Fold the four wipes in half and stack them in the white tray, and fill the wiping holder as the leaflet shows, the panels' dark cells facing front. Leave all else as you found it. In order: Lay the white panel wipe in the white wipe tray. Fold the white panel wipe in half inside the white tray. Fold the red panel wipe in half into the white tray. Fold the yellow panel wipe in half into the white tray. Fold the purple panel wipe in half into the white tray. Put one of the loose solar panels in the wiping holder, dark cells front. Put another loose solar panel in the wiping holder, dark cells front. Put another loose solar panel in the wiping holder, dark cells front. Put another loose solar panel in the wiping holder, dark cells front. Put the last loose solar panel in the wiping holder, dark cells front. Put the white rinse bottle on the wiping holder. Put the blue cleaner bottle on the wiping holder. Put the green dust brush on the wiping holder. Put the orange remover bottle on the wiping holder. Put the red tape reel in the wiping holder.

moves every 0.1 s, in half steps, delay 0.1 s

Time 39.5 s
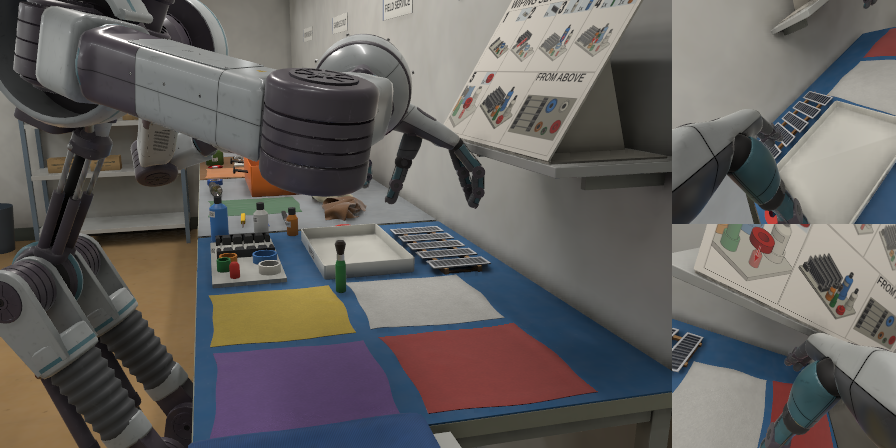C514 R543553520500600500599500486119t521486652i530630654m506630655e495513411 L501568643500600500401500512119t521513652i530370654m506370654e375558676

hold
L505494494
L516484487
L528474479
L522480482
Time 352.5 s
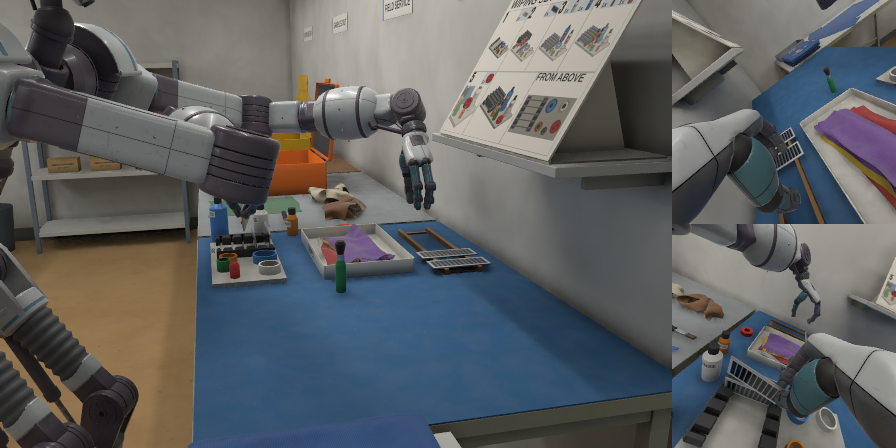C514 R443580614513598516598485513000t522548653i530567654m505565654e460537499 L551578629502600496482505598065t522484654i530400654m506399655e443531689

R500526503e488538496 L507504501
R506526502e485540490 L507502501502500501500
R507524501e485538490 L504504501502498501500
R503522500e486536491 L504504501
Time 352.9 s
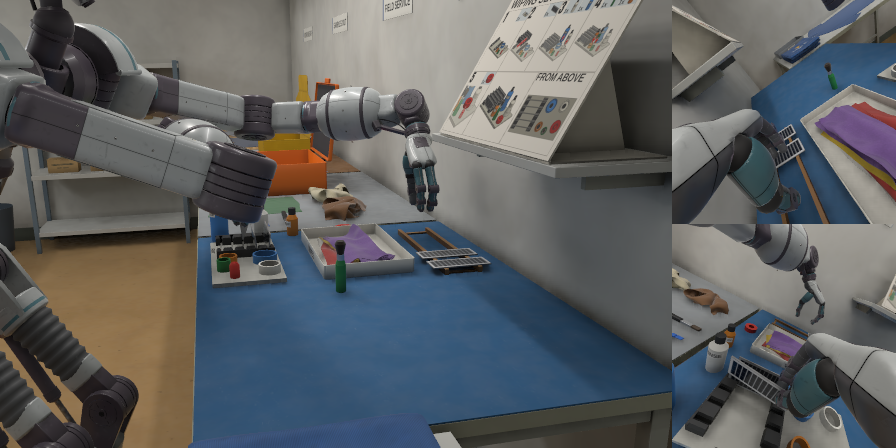C514 R443585615514598515598484515000t522548653i530567654m505565654e457545498 L552579629501600497482503598065t522484654i530400654m506399655e444531688

R502516501e487532494
Re491520495 L502500501
hold
hold
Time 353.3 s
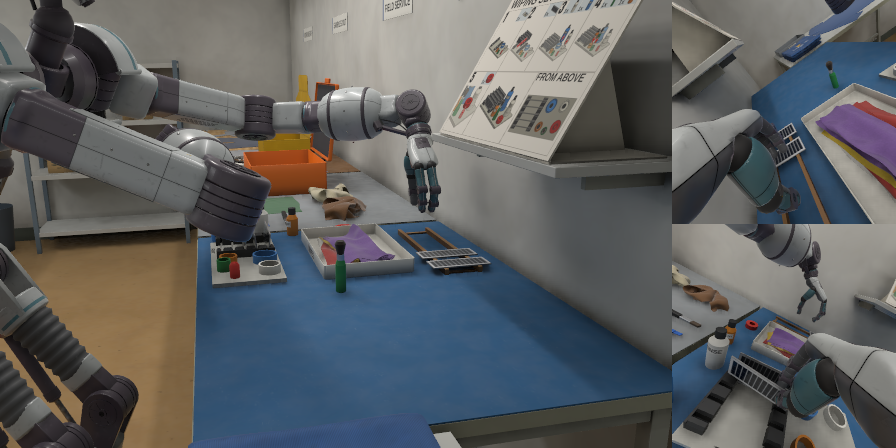C514 R443588615514598515598484515000t522548653i530567654m505565654e455549497 L553579629501600498481503598065t522484654i530400654m506399655e444531688

hold
R500502500500498500500e495510496
R500502500498496499500e492520494
R500502500500494497500e489524488
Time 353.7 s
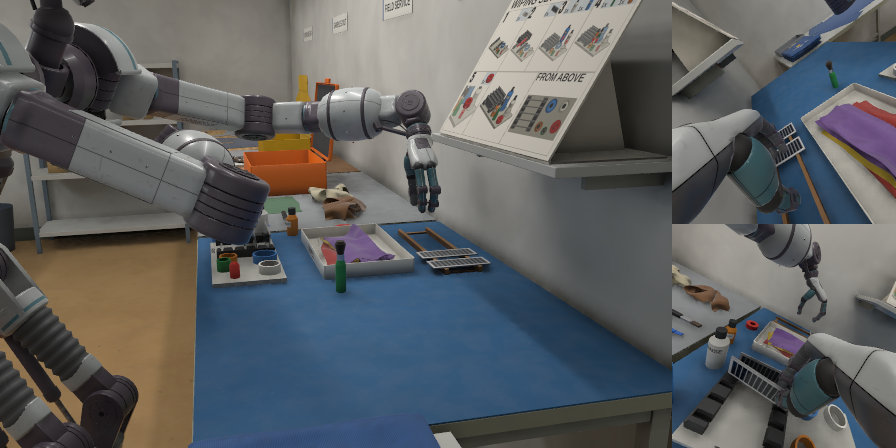C514 R443588615514598515597484516000t522548653i530567654m505565654e455550497 L553580629501600498481503598065t522484654i530400654m506399655e444531688

R500500500501492498500e491520485
R498502499500490500500e494510485
R498502499500490500500 L498502499502500501500
R500500500501492498500
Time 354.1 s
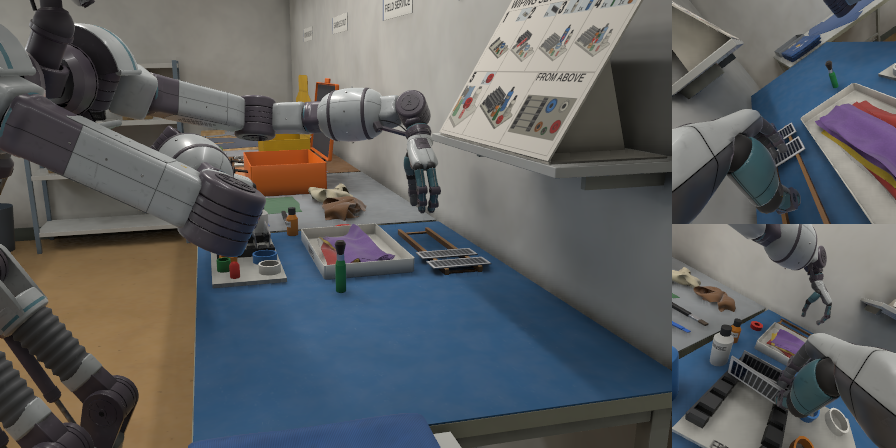C514 R443589615514598515596483523000t522548653i530567654m505565654e453553494 L553579629501600498481502598065t522484654i530400654m506399655e444531688

R500502500500492500500
R501502498500492500500
R501502498500492500500
R498502499500492500500
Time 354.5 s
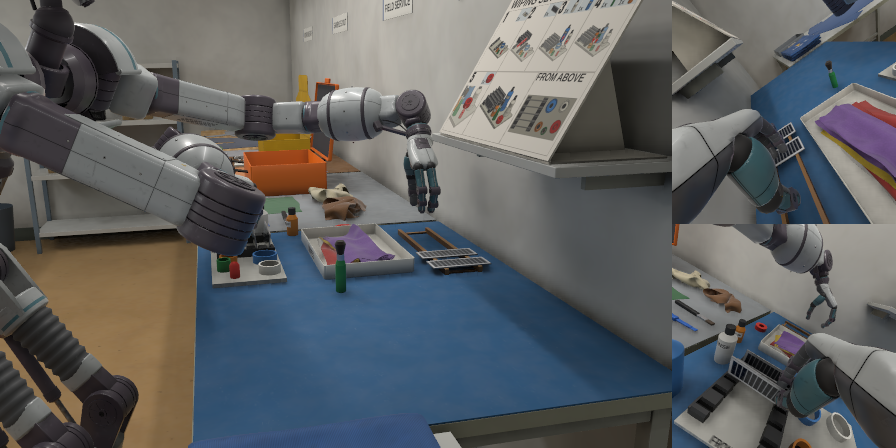C514 R443589615513598516594483528000t522548653i530567654m505565654e453552491 L553580629501600498481502598065t522484654i530400654m506399655e445531688

hold
R500500500500498500500
hold
hold
hold
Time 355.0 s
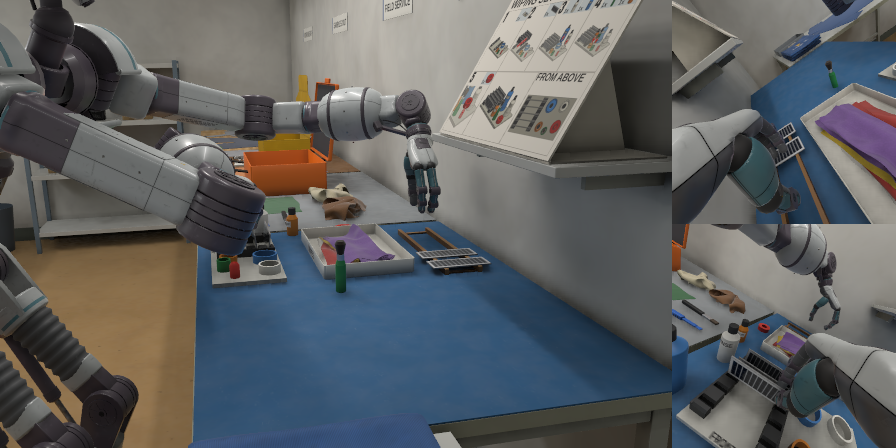C514 R443589615513598516594483531000t522548653i530567654m505565654e454552491 L553580629501600498481502598065t522484654i530400654m506399655e445531688

R500502500
R500504500
R500508500
R500510500
R500510500
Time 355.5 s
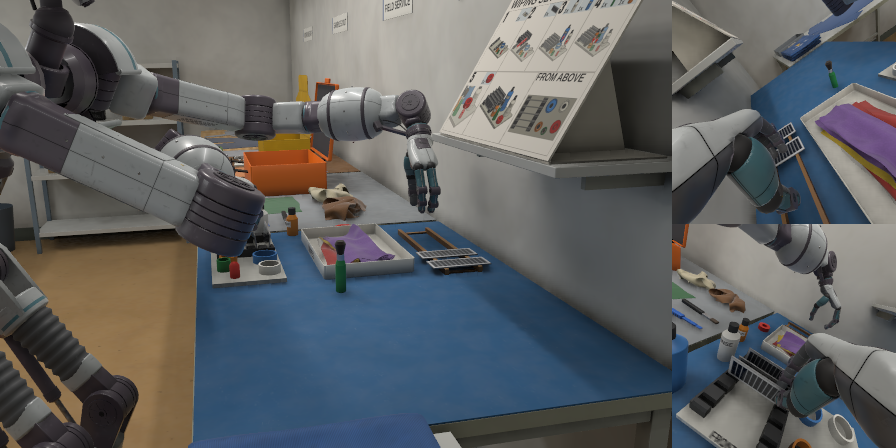C514 R443591615513598516594483531000t522548653i530567654m505565654e453553490 L553580629501600498481502598065t522484654i530400654m506399655e445531688

R500510500e502498501
R500508500
R500506500
hold
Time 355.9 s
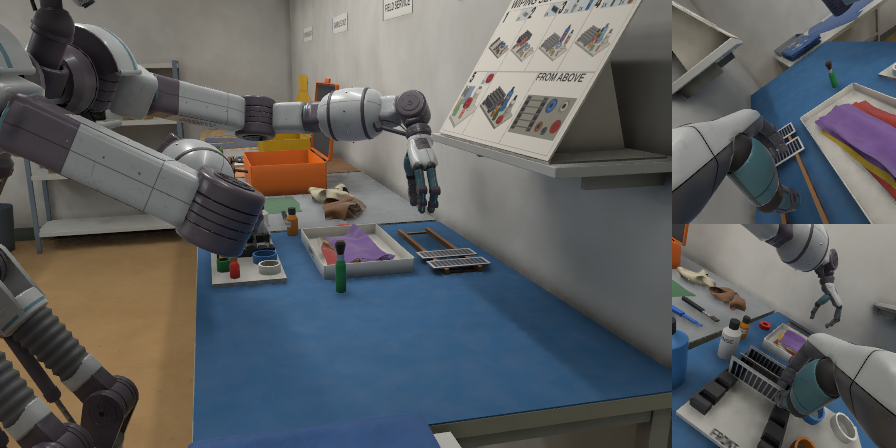C514 R443592615513598516594483531000t522548653i530567654m505565654e453553490 L553580629501600498481502598065t522484654i530400654m506399655e445531688

hold
Rt500516494
hold
Rt500494500i500499500m500499500
Rt501496499i500500501m500499500
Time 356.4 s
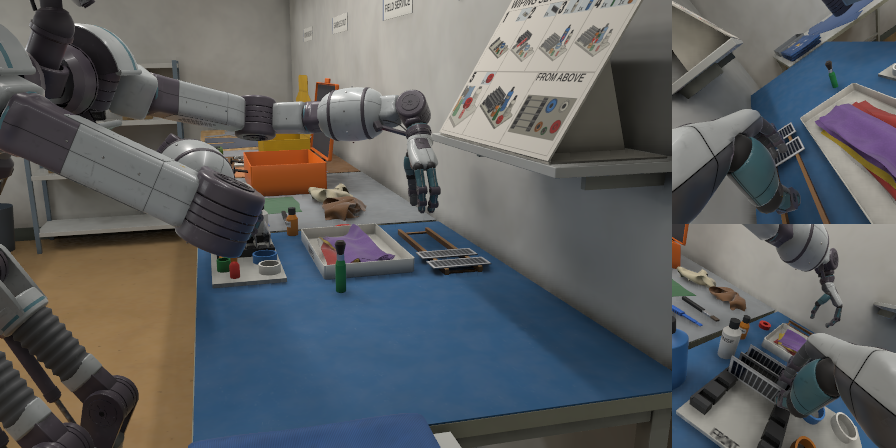C514 R443593615513598516594483531000t522548653i530567654m505564654e453553490 L553580629501600498481502598065t522484654i530400654m506399655e445531688

Rt502497499i500500499m500501500
Rt502496499i500500499
Rt502493500
Rt499490501m500499500
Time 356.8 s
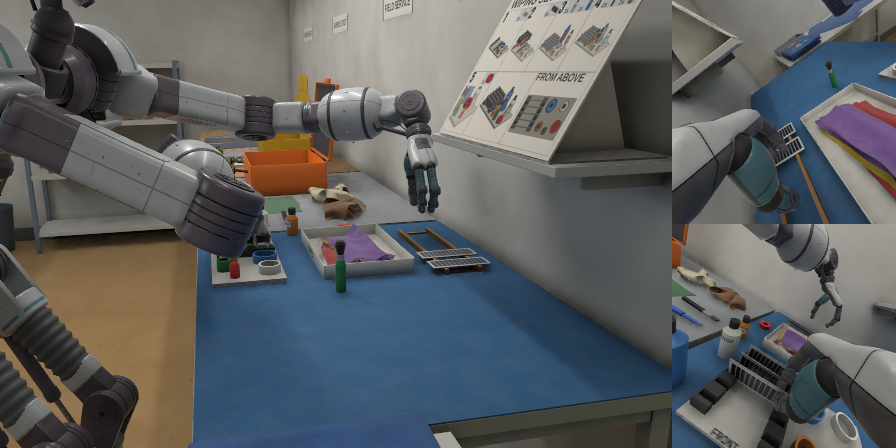C514 R443593615513598516594483531004t524542652i530567654m505565654e453553490 L553580629501600498481502598065t522484654i530400654m506399655e445531688

Rt497492501m500499500
hold
hold
Rt499500500
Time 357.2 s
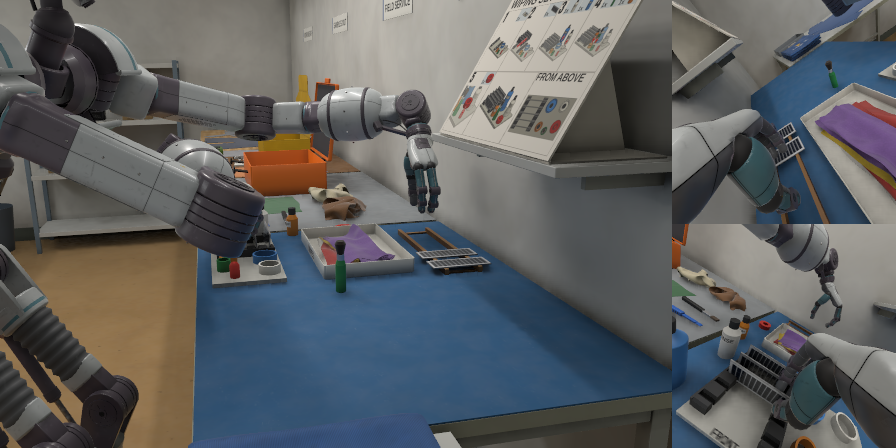C514 R443593615513598516594483531013t521533653i530567654m505564654e453553490 L553580629501600498481502598065t522484654i530400654m506399655e445531688

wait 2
R500498500
R500494500
R500490500
R500486500
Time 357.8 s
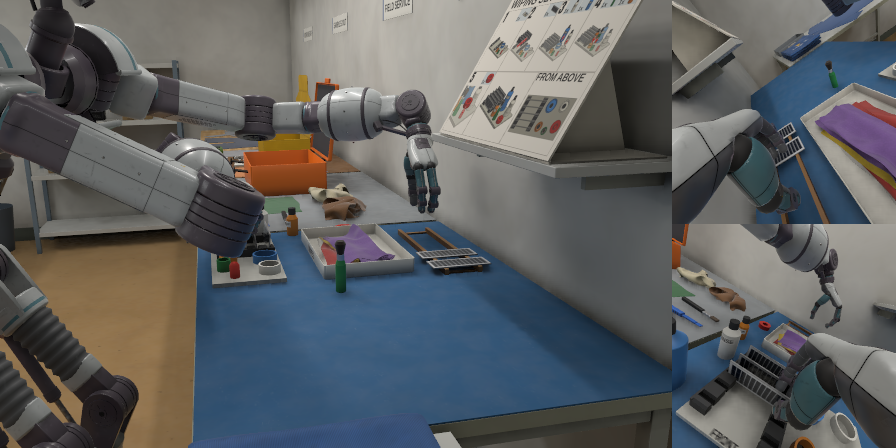C514 R443592614513598516594483531012t521533653i530567654m505564654e453553490 L553580629501600498481502598065t522484654i530400654m506399655e445531688

R500482500
R500478500
R500472500
R500470500t499500500e508480509
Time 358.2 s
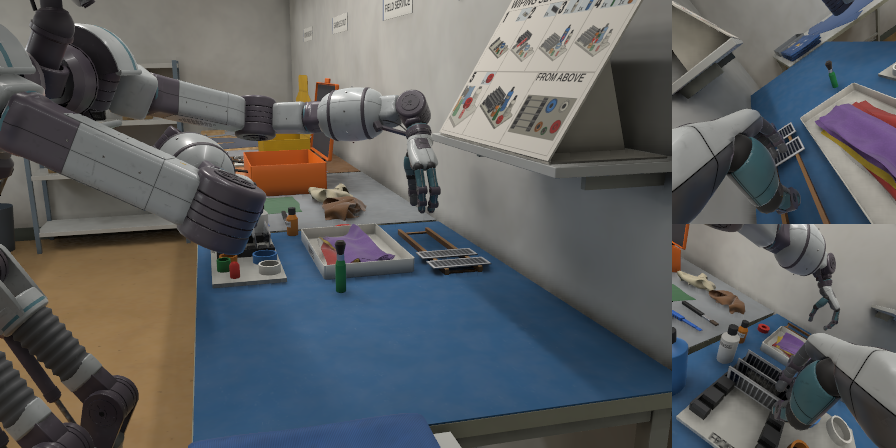C514 R443588614513598516594483531012t521533653i530567654m505564654e454552491 L553580629501600498481502598065t522484654i530400654m506399655e445531688

R500474500
R500480500
Rt500499500
hold
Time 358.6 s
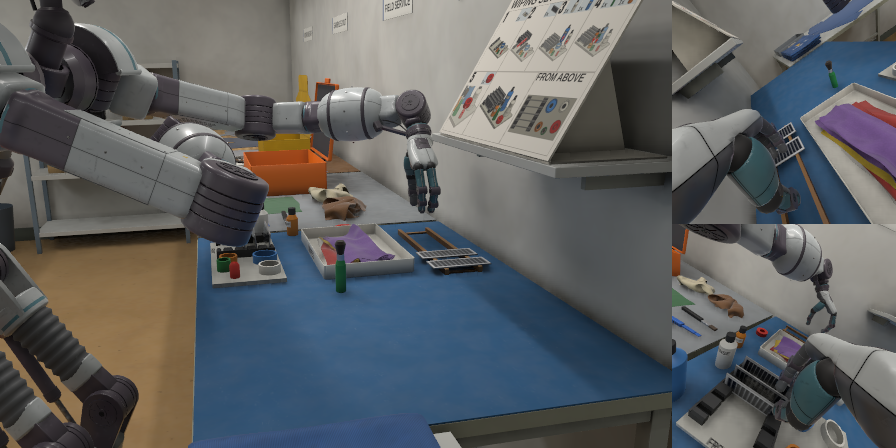C514 R443583614513598516594483531012t520533653i530567654m505564654e455549491 L553580629501600498481502598065t522484654i530400654m506399655e445531688

hold
R501496498t501506500i500510501m501513500 L503500497
R501492496t501503500i500514501m501515500 L504502495
R502486491t501500500i500512501m501515501 L505504491
R503484490i500506500 L506506489
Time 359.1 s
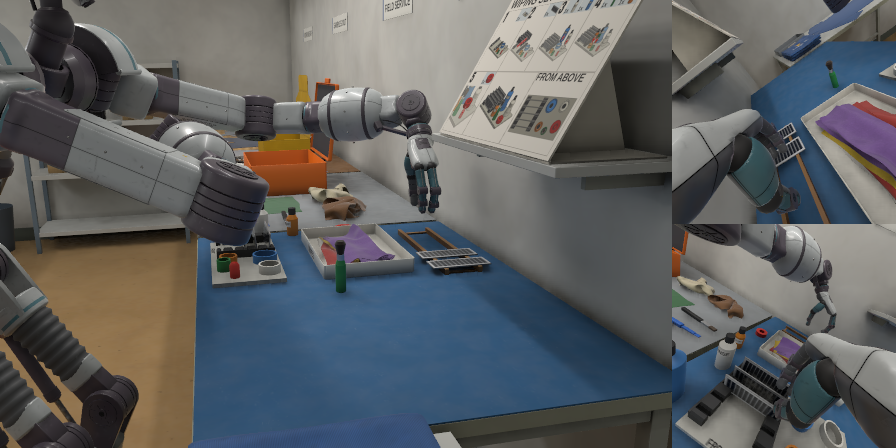C514 R443581614513598516594483531021t521536653i530578654m506577654e455548491 L553580628501600498481502598065t522484654i530400654m506399655e445531687

R509482489502504504500 L507506488
R517482488505510507500 L506506489
R526482490508516512500e495506483 L506504489
R533482491511518514500 L506504489
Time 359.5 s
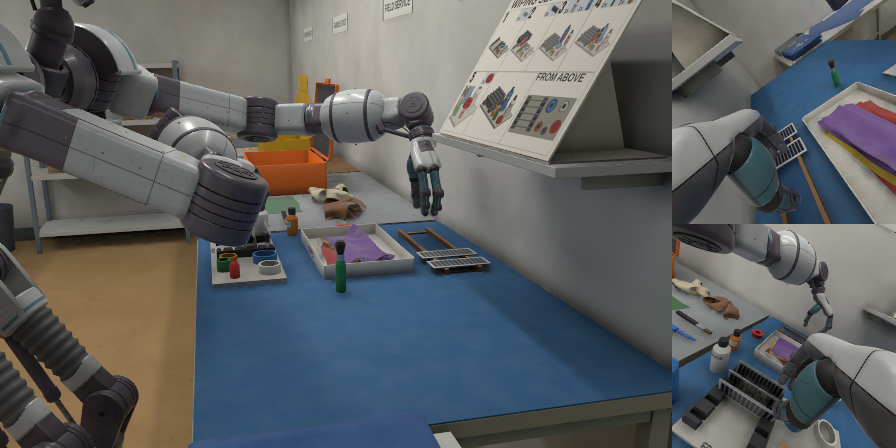C514 R445578611510598518595485526028t521534653i530582654m506582655e455548488 L555581626501600498481502598065t522484654i530400654m506399655e447532685

R538480492513520516500 L507504488
R538480492513522516500 L507506488
R538480492513522516500 L507504488
R535482492512522517500 L506504489
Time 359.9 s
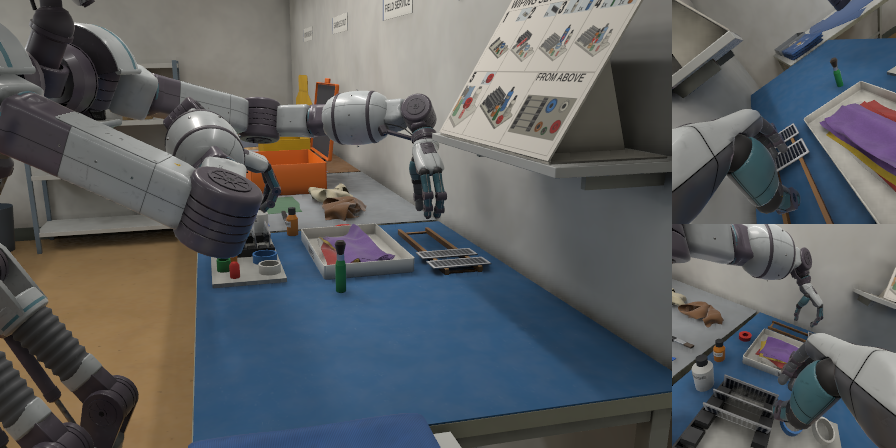C514 R453573610502596527599495510028t521534653i530582654m506582655e452553485 L556582623501600498481502598065t522484654i530400654m506399655e448532683

R536482491513520516500e490514490 L506504489
R536482491513520516500e493512489 L506504489
R536480491513522516500e493510492 L506504487
R536482491513522516500e500496487 L507506488
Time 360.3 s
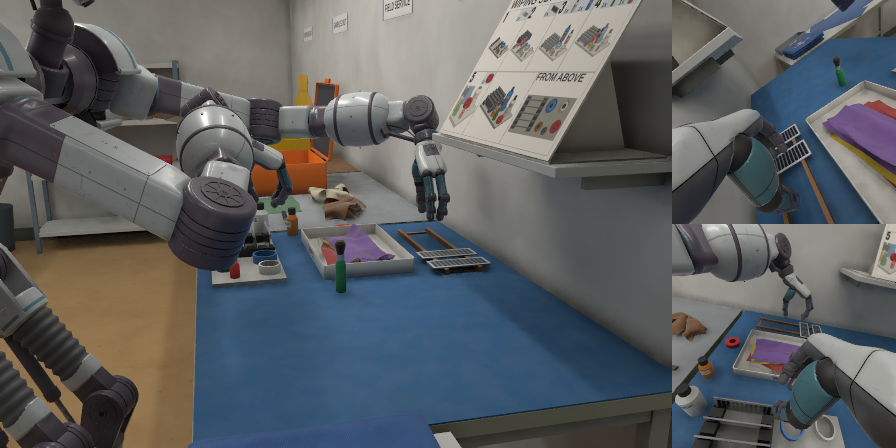C514 R460569608495593536600508495028t521534653i530582654m506582655e451556483 L557583621501600498481502598065t522484654i530400654m506399655e450533681

R536482491513520516500e509474482 L506504489
R536482491512520517500e513464477 L506506489
R535480492515522517500e512464479 L506504489
R536480491515522517500e505482484 L507504488
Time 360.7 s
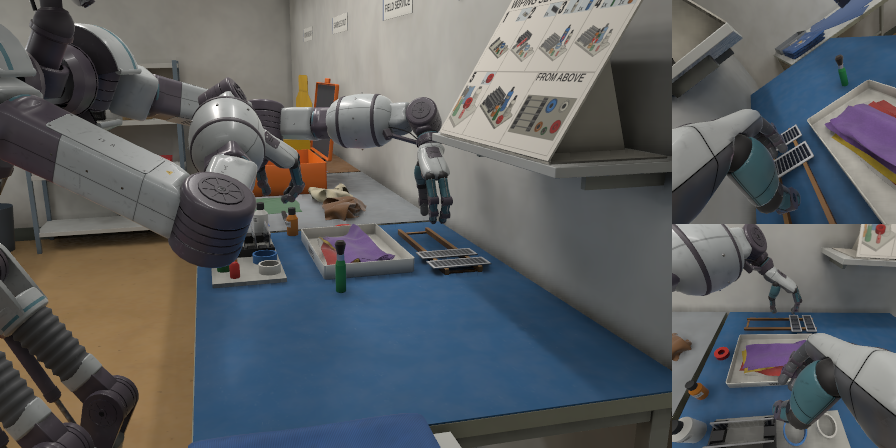C514 R467565607490588546596521481028t521534653i530582654m506582655e453550478 L559584619501600498481502598065t522484654i530400654m506399655e451533679

R536486491513520516500e498502490 L506506487
R536490491512520517500e499496489 L507506485
R536494491512522517500e502484481 L509508486
R534498489513522516500e498494483 L510512485
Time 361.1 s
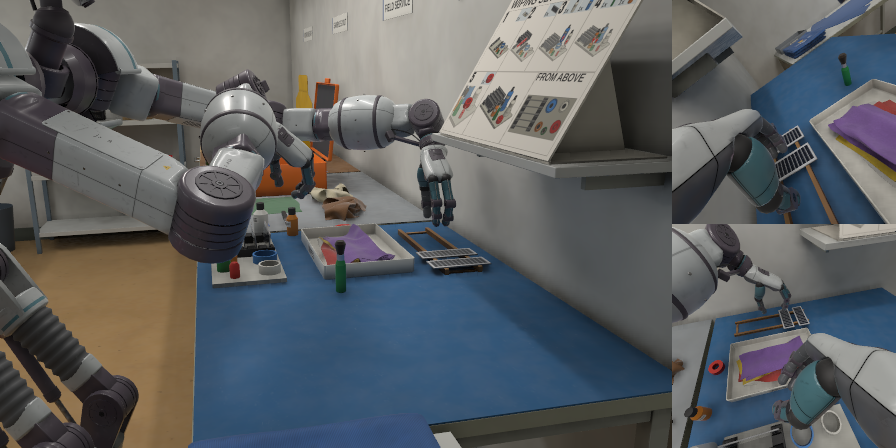C514 R474562606487583555590533471028t521534653i530582654m506582655e452549476 L560585616501600498481502598065t522484654i530400654m506399655e452534678

R533500491513522516500e493512489 L510512485
R534500489515522517500e489522494 L509512482
R536500491515522517500 L508510483
R536500491513522516500 L508510483
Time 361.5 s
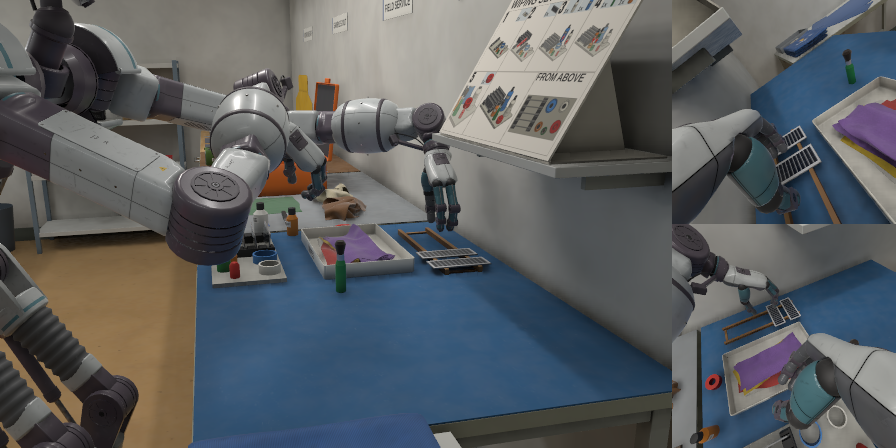C514 R482562604487574566577549460028t521534653i530582654m506582655e451552474 L562588612501600498481502598065t522484654i530400654m506399655e455536674

R533500491512520517500 L508510483
R532500492512520517500 L508512483
R535500492513522516500 L510512485
R535502492513522516500 L510510485e507498488
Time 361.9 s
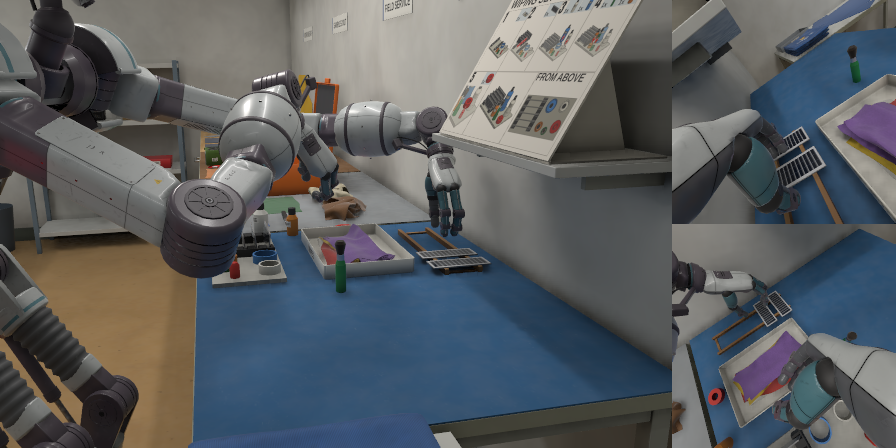C514 R488561602489567574565561455028t521534653i530582654m506582655e449555474 L564590609501600498481502598065t522484654i530400654m506399655e456536671

R533502491515522517500 L508510483
R533500491515522517500 L508510483
R532502492513520516500e493514502 L507512485
R532500492511520514500 L506512492
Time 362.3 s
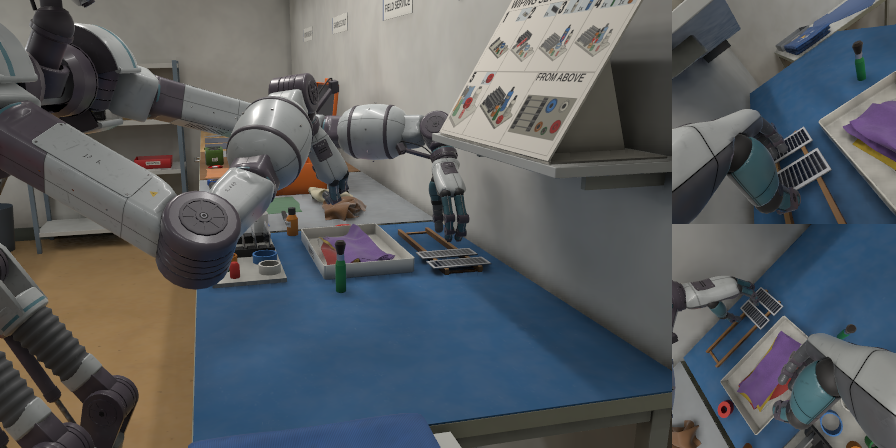C514 R497561601494556582548574453028t521534653i530582654m506582655e446560475 L566592605501600498481502598065t522484654i530400654m506399655e459537668

R529502493511520514500 L503514497
R529502493511520514500 L501514498
R528502494511518514500 L500516500
R528502494511518514500 L500516500
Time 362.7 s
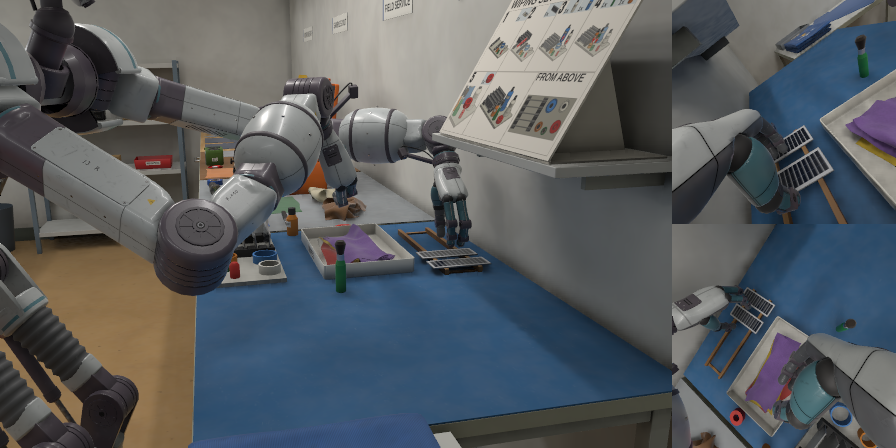C514 R503561599500549587532583454028t521534653i530582654m506582655e445563476 L566595605501600498481502598065t522484654i530400654m506399655e459538666

R522504495510516513500 L498514499
R517502495507512508500 L500508500
R508500499503506503500
L500500500
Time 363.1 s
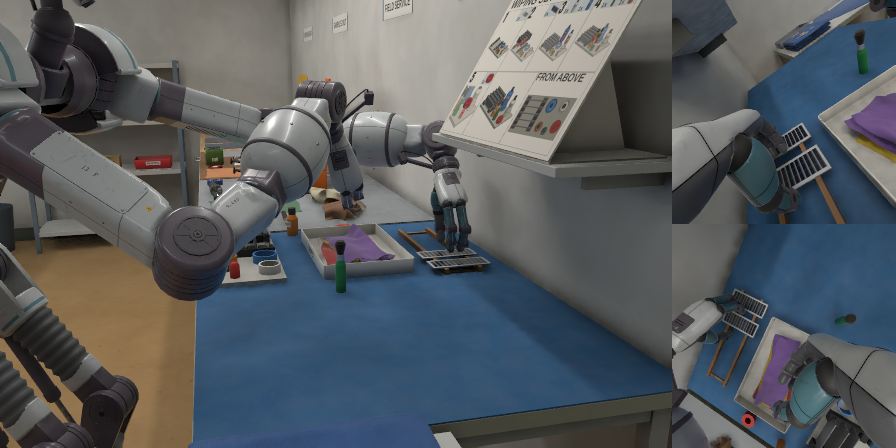C514 R508561598505544590521587456028t521534653i530582654m506582655e444566478 L566598605501600498481502598065t522484654i530400654m506399655e459539666

R500500500
hold
hold
L499504502
L499508504
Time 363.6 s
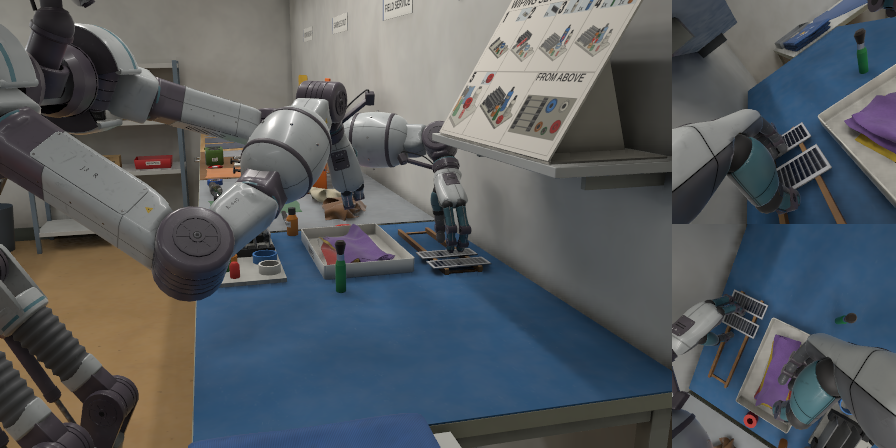C514 R508561598506543590521588456028t521534653i530582654m506582655e444566478 L566598605501600498481502598065t522484654i530400654m506399655e459539666

L499512507
L501516508
L499516507
L499514504500502500500
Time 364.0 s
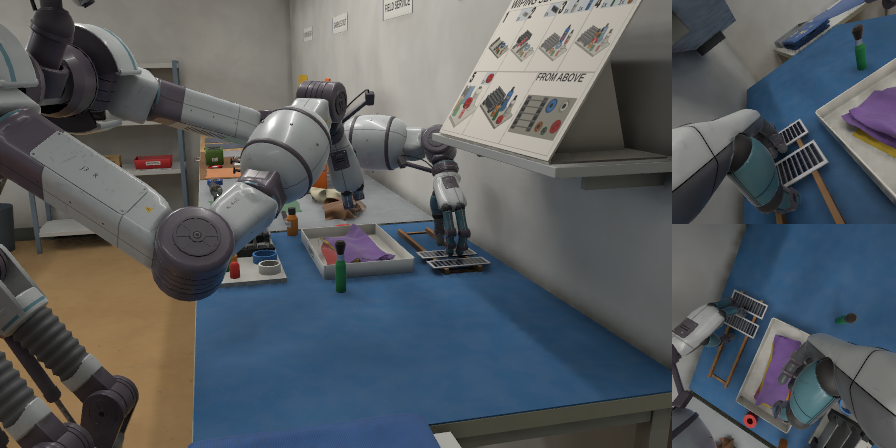C514 R508561598506543590521587456028t521534653i530582654m506582655e444566478 L566601606501600498481502598065t522484654i530400654m506399655e458541666

L500510503
L500508500
L499506502
L499506504
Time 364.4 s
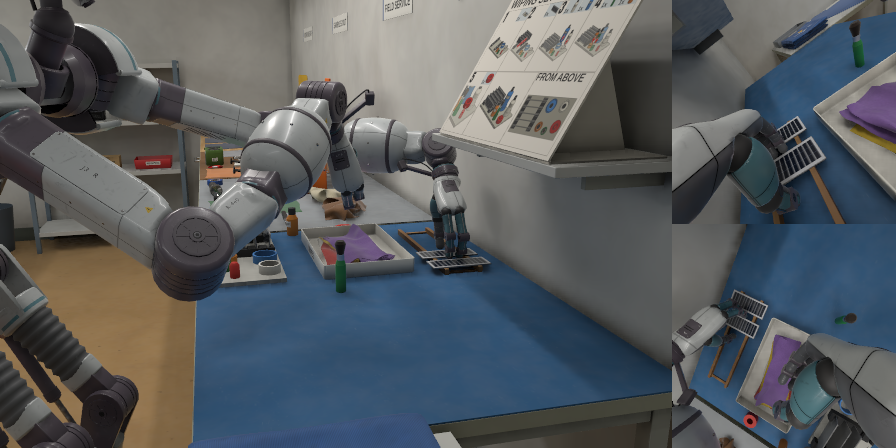C514 R508561598506543590521587456028t521534653i530582654m506582655e444566477 L566603607501600498482502598065t522484654i530400654m506399655e458541666

L499504507
L499504507
L498504506
L499504504
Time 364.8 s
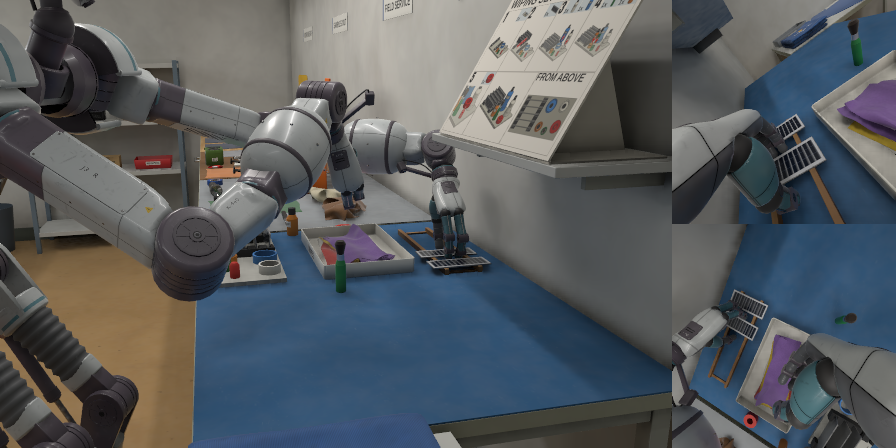C514 R508561598506543590521587456028t521534653i530582654m506582655e444566478 L566604608501600498482502598065t522484654i530400654m506399655e458542666

L499504504
L500504503
L500504503
hold
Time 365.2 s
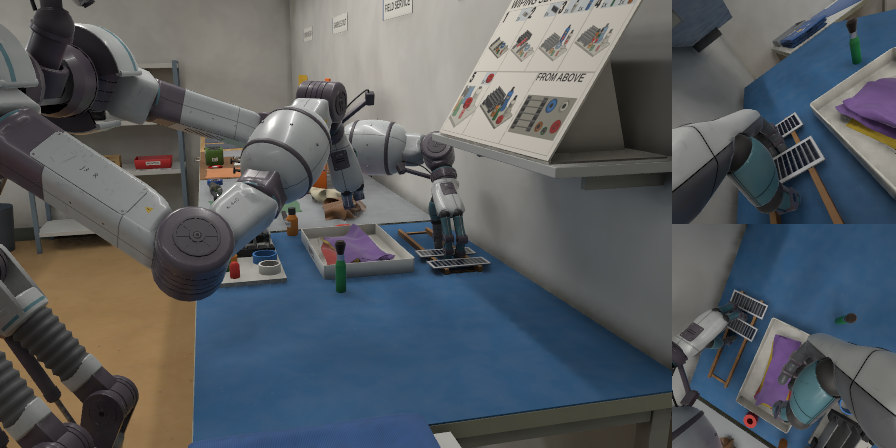C514 R508561598506543590521587456028t521534653i530582654m506582655e444566478 L566605609501600498482502598065t522484654i530400654m506399655e458542666

L499502502
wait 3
Lt500496499i500503500m500504499
Lt500494499i500507500m500508499
Lt500495500i500505500m500505500
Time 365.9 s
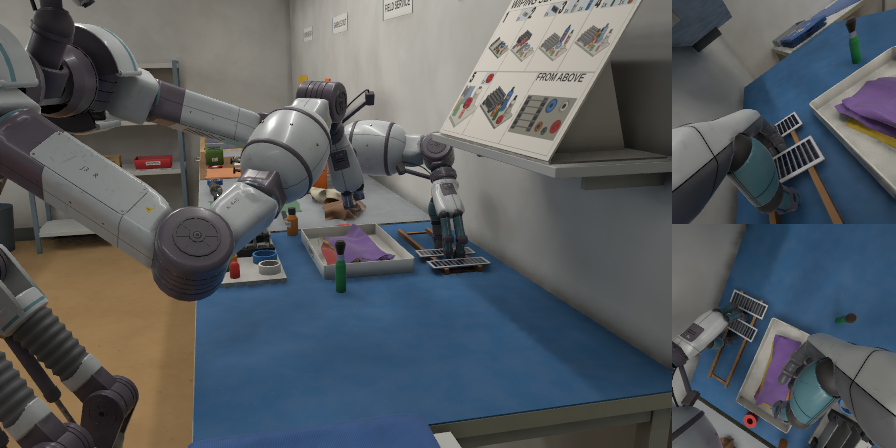C514 R508561598506543590521587456028t521534653i530582654m506582655e444566478 L566605609501600498482502598063t522484653i530401654m506400655e458542666

Lt500496500i500505500m500505500
Lt500497500i500505500m500505500
Lt500497500
Lt500499500i500499500m500499500
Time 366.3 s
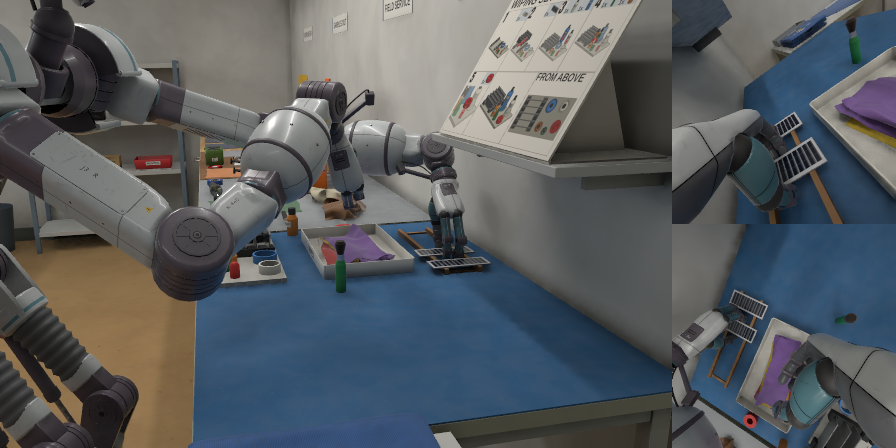C514 R508561598506543590521587456028t521534653i530582654m506582655e444566478 L566605609501600498482502598050t522478653i530408655m506408654e458542666

Lt500495500i500501500m500499500
Li500502500m500500499
Lt500494499i500504499m500503499
Li500505499m500504499
hold
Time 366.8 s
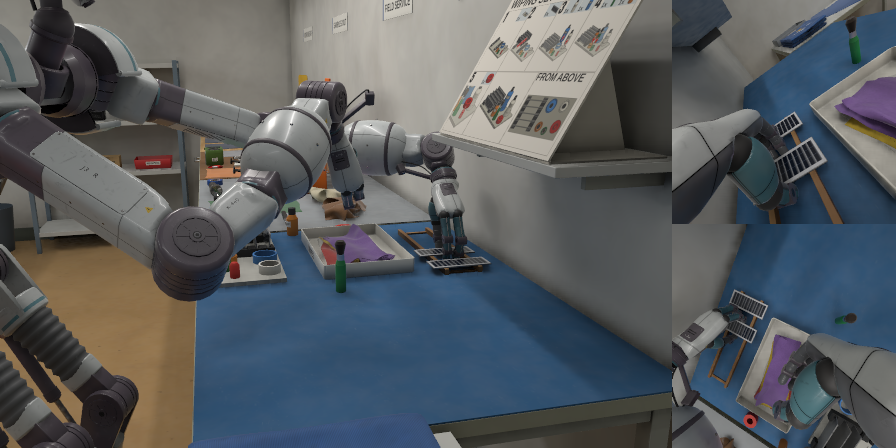C514 R508561598506543590521587456028t521534653i530582654m506582655e444566478 L566605609501600498482502598049t522477653i530409654m506408654e458542666

Lm500503500
hold
L500498500
L500494500
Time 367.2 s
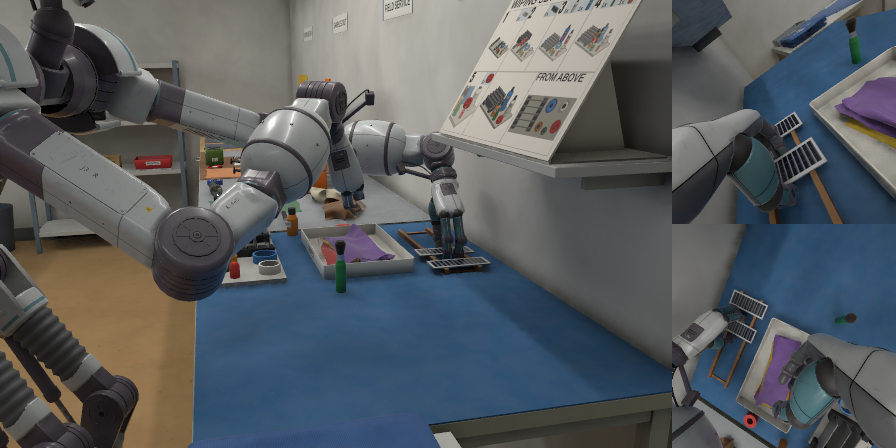C514 R508561598506543590521587456028t521534653i530582654m506582655e444566478 L566605609501600498482502598048t522477653i530409654m506409654e458542666

L500492500
L500490500
L500490500
L500490500
